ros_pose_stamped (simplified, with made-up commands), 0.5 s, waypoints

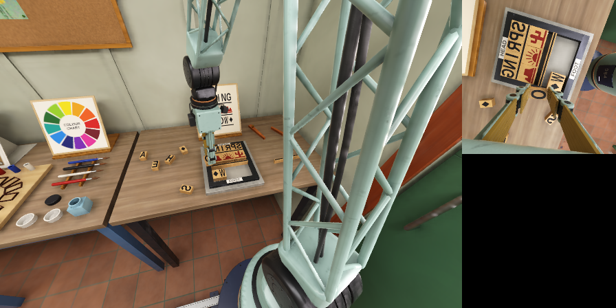R 532 6 113, 2 1 -100, -99 15 -2, 49. Base. Head -29 43. Camera 52 169 584, 64 -36 -68, -49 -87 0
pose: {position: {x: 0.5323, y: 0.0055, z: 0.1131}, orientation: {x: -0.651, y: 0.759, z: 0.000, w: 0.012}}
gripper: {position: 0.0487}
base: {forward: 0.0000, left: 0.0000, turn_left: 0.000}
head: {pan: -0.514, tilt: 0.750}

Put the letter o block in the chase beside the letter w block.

pose: {position: {x: 0.4624, y: -0.0572, z: 0.1059}, orientation: {x: -0.603, y: 0.798, z: 0.001, w: -0.002}}
gripper: {position: 0.0410}
base: {forward: 0.0000, left: 0.0001, turn_left: 0.000}
head: {pan: -0.512, tilt: 0.751}
